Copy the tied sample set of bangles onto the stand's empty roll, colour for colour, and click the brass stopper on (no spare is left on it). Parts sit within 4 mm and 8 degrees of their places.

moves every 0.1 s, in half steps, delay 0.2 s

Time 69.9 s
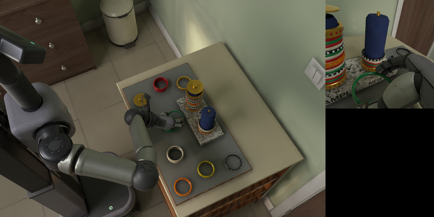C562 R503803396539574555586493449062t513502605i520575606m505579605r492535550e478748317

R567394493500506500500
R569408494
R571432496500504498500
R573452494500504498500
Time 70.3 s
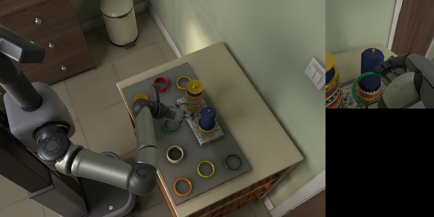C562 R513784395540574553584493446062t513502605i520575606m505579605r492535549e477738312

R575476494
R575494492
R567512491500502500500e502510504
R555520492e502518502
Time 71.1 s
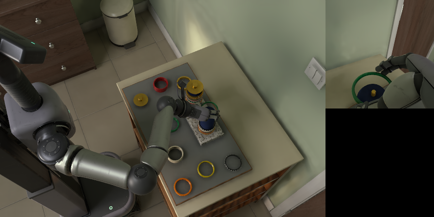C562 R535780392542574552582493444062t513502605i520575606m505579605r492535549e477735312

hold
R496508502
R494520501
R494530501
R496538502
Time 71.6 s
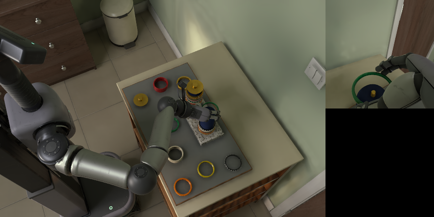C562 R536780392542574552582493444062t513502605i520575606m505579605r492535549e477736312

R498556502t499504500
R498576502
R496592502
R498598502e502548518
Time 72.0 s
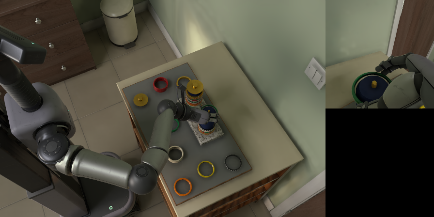C562 R535787392542574552582493444062t513502605i520575606m505579605r492535549e478738313

R498590502e500550518
R498574502e500542518
R496546502
R496522502
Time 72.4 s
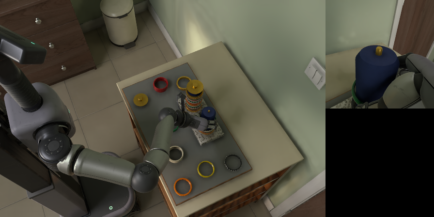C562 R535803392542574552582493444062t513502605i520575606m505579605r492535549e478745316

hold
hold
hold
Rt500504500m500496500
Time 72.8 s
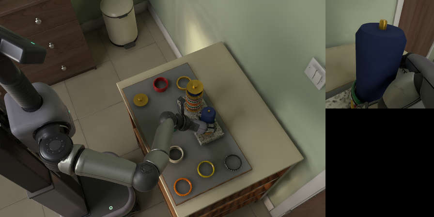C562 R535809392542574552582493444062t513502605i520575606m505579605r492535549e478748317

R498496500t500501500m500499500
R498494500t500499500i500501500m500501500
R496492498t500498500i500503500m500502500
R485488486t500496500i500504500m500503500
R471482471t500496500i500505500m500505500
R447476450500506500500t500493500i500508500m500506500r500499503
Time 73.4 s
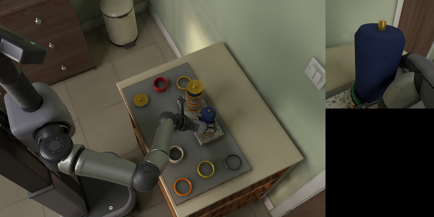C562 R535808392542574552582493444065t512501604i520576606m505580605r492535549e478748317

R427476436500512500500t500494500i500507500r500499504
R409482428500522500500r500499505
R398488426500530500500i500501500
R392496426498536500500r500500502e480512460
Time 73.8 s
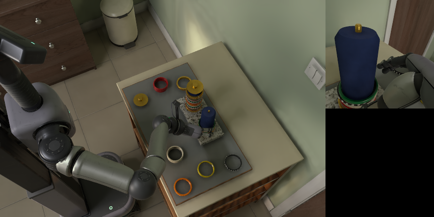C562 R528805385544574551581493441079t512493604i520585606m505586605r492534552e476746309

R392502426498538500500
R403512433498534500500r500500501
R418524441500528500500
R433540450500520500500
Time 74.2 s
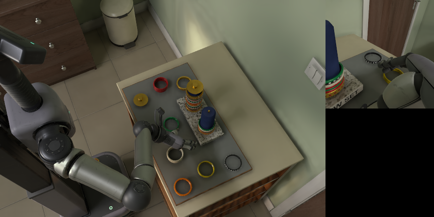C562 R511804372552574542569493428081t513492604i520586605m505586605r492534555e472747302

R448552460500512502500
R469552474
R487548489
R496532498500502500500
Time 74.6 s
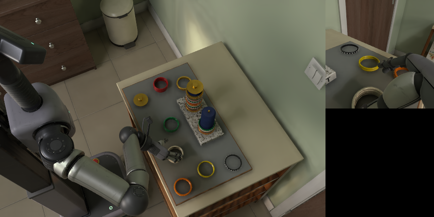C562 R499810362557574535558493419081t513492604i520586605m505586605r492534555e470751300

R500516502
hold
hold
hold
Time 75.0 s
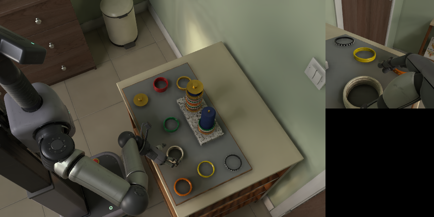C562 R497816361557574534557493418081t513492604i520586605m505586605r492534555e470753301

R507508507
R515516510
R521524514
R519524514498498500500
R513518509
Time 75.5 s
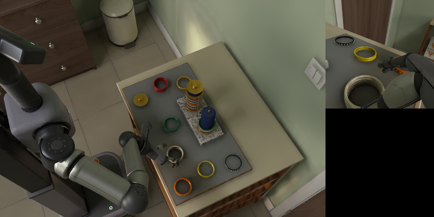C562 R499818361558574534557493418081t513492604i520586605m505586605r492534555e471754302

hold
R502502502500500500500
hold
hold
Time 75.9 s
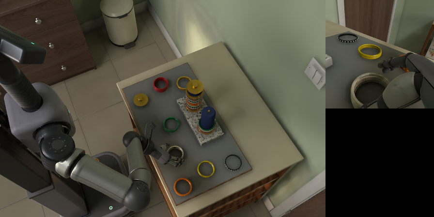C562 R501821363557575534558493419081t513492604i520586605m505586605r492534555e472755304

hold
Rt500506500i500497500m500496500
Ri500490500m500490500
Rt500506500m500490500
Rt500505500i500497499m500495500
Rt500503500i500501500
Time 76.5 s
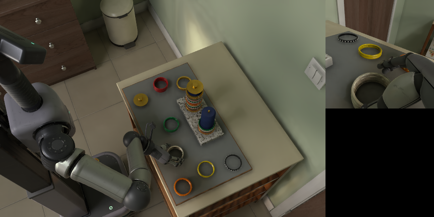C562 R501821363557575534558493419073t513497604i520582606m505583605r492534555e472755304

Rt500508501i500499500m500497500r500500499
Rr500500497
R498498502m500496500
R498492502i500498500m500495500
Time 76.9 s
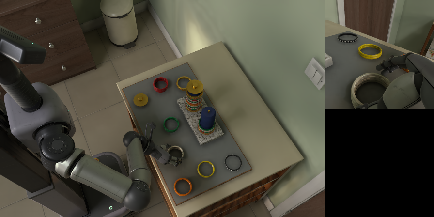C562 R501821363557575534558493419065t513501604i520578605m505578605r492534555e472755304

R502476504t500504500r500500498e497496494
R507456507r500500498
R518428516500496500500
R529404527500492500500
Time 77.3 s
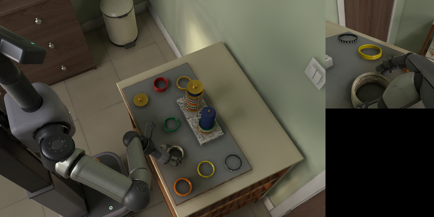C562 R501820363557575534558493419062t513502605i520575605m505578605r492534552e472755304

R542390539500486500500t499505500m500495500r500501499
R549384546500480500500
R555386550500476498500e501450490
R559388551500474498500e499452488
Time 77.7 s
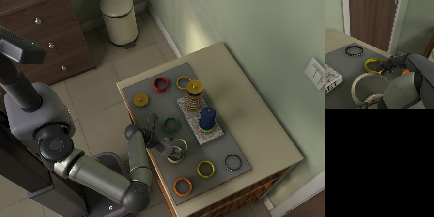C562 R506806367556575536561493421062t513502605i520575605m505578605r492534551e472748302

R563396553500474498500e502458498
R566406556500474500500e506464505
R566424556500476500500
R564444555500480500500
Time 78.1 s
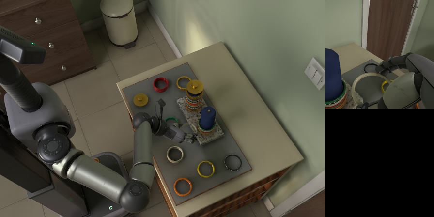C562 R516788375550574544571493430062t513502604i520575605m505578605r492535550e472740300

R563470553502484500500
R561490553502488498500
R553510548500492498500
R544520543500494498500
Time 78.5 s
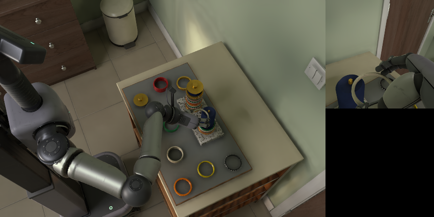C562 R527777385544575550579493440062t513502604i520575605m505578605r492535550e474736304

R527518527
hold
hold
R498498502500500500500
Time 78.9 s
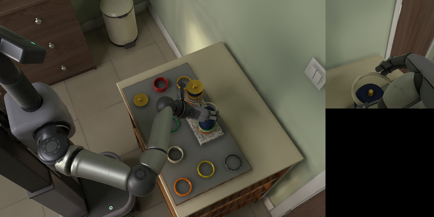C562 R535780392543574552582493443062t513502604i520575605m505578605r492535550e477736311

hold
hold
R498508502
R496520502
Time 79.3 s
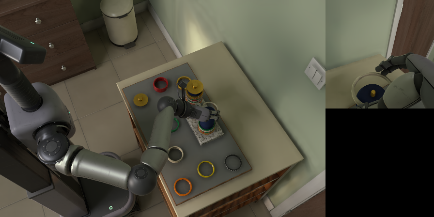C562 R535780392542574552582493443062t513502604i520575605m505578605r492535550e477737312

R496530500
R496536502
R498552502
R498568502e501536508
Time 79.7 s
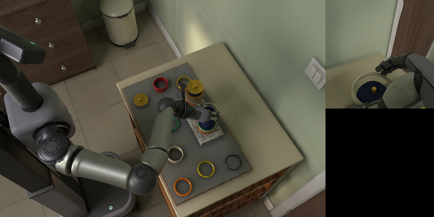C562 R535783392542574552582493443062t513502604i520575605m505578605r492535550e477737312

R498586502
R498594502
R496588502
R496572502
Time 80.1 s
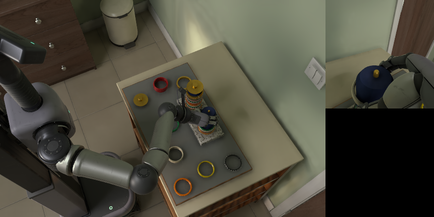C562 R535793392542574552582493443062t513502604i520575605m505578605r492535550e478743314

R498544502
R498520500
hold
hold
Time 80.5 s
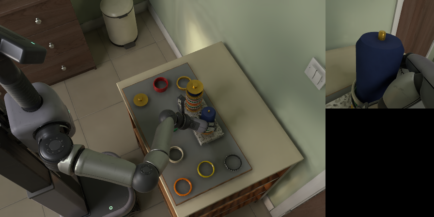C562 R535807392542574552582493443062t513502604i520575605m505578605r492535550e478748317

hold
Rt500504500m500496500
R498496502t500501500m500499500
R498494502t500499500i500501500m500501500
R496492500t500498500i500503500m500502500
R485488488t500497500i500504500m500503500
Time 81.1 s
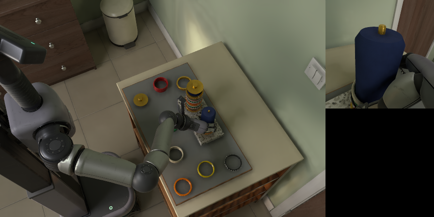C562 R535807392542574552582493443062t513502604i520575605m505578605r492535550e478748317

R469484474t500496500i500505500m500505500
R448482464500496500500t500492500i500509500m500507500r500499502
R428484462500494500500r500499504
R416492475500490500500r500499504e479502449
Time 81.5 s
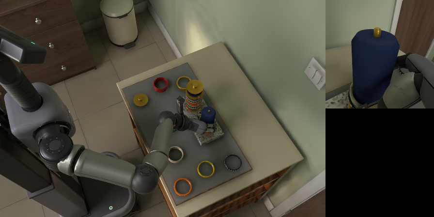C562 R533806390542574552582493443069t512498604i520579605m506581606r492535550e477747314

R410500492500486500500r500500503
R414508517500482500500r500500502
R417510539500478500500
R422514566500474500500
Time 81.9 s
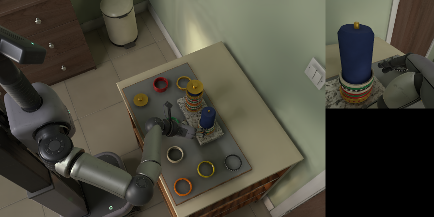C562 R521804386540574554585493447081t512492604i520586605m506587605r492534554e474747306

R424514586500470500500
R430514603500468500500e519522564
R435512614500466500500
R441512618500464500500
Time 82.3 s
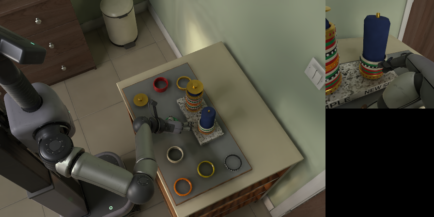C562 R507807395532574559591493460081t512492604i520586605m506587605r492534555e475749309

R444512621498466500500
R448514621498468500500
R450514623500470500500e504520595
R452516623500474500500e495526596
